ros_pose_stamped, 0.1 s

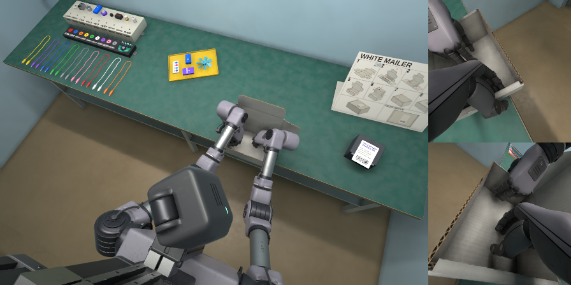R 599 -63 18, 0 -3 -100, 24 97 -3, 31, tips 15 24 124, 23 70 125, 5 69 125, -11 40 67, -27 37 60. L 568 98 33, -18 40 -90, 2 92 40, 24, tips 16 -26 122, 22 -64 125, 5 -66 125, -11 -40 63, -27 -37 56. Base. Camera 170 -109 1109, 31 23 -92, 39 -92 -10
right_pose: {position: {x: 0.5994, y: -0.0631, z: 0.0180}, orientation: {x: 0.121, y: 0.993, z: -0.015, w: 0.003}}
right_gripper: {position: 0.0306}
right_thumb: {thumb_x: 0.0152, thumb_y: 0.0238, thumb_z: 0.1242}
right_index: {index_x: 0.0225, index_y: 0.0700, index_z: 0.1252}
right_middle: {middle_x: 0.0050, middle_y: 0.0689, middle_z: 0.1248}
right_ring: {ring_x: -0.0113, ring_y: 0.0402, ring_z: 0.0666}
right_little: {little_x: -0.0270, little_y: 0.0373, little_z: 0.0598}
left_pose: {position: {x: 0.5677, y: 0.0985, z: 0.0330}, orientation: {x: 0.007, y: -0.974, z: -0.205, w: 0.091}}
left_gripper: {position: 0.0237}
left_thumb: {thumb_x: 0.0156, thumb_y: -0.0260, thumb_z: 0.1224}
left_index: {index_x: 0.0219, index_y: -0.0635, index_z: 0.1247}
left_middle: {middle_x: 0.0050, middle_y: -0.0658, middle_z: 0.1248}
left_ring: {ring_x: -0.0114, ring_y: -0.0402, ring_z: 0.0626}
left_little: {little_x: -0.0271, little_y: -0.0375, little_z: 0.0564}
base: {forward: 0.0000, left: 0.0000, turn_left: 0.000}

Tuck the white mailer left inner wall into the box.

right_pose: {position: {x: 0.5952, y: -0.0654, z: 0.0046}, orientation: {x: 0.123, y: 0.992, z: -0.027, w: 0.001}}
right_gripper: {position: 0.0358}
right_thumb: {thumb_x: 0.0151, thumb_y: 0.0243, thumb_z: 0.1245}
right_index: {index_x: 0.0234, index_y: 0.0808, index_z: 0.1271}
right_middle: {middle_x: 0.0050, middle_y: 0.0693, middle_z: 0.1251}
right_ring: {ring_x: -0.0113, ring_y: 0.0402, ring_z: 0.0668}
right_little: {little_x: -0.0270, little_y: 0.0373, little_z: 0.0600}
left_pose: {position: {x: 0.5658, y: 0.0999, z: 0.0488}, orientation: {x: -0.002, y: -0.984, z: -0.162, w: 0.071}}
left_gripper: {position: 0.0362}
left_thumb: {thumb_x: 0.0150, thumb_y: -0.0195, thumb_z: 0.1244}
left_index: {index_x: 0.0225, index_y: -0.0706, index_z: 0.1251}
left_middle: {middle_x: 0.0050, middle_y: -0.0704, middle_z: 0.1257}
left_ring: {ring_x: -0.0114, ring_y: -0.0403, ring_z: 0.0651}
left_little: {little_x: -0.0271, little_y: -0.0375, little_z: 0.0585}
base: {forward: 0.0000, left: 0.0001, turn_left: 0.000}
